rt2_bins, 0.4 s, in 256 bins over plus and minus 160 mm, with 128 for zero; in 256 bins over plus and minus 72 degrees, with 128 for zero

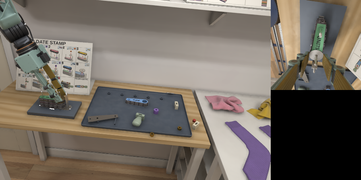R 698 -12 93, 0 -45 -89, 100 0 0, 45. Base. Camera -104 -395 644, 86 1 -52, 6 -100 8

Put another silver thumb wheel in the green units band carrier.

0 128 128 128 128 128 128 168 128 128 128
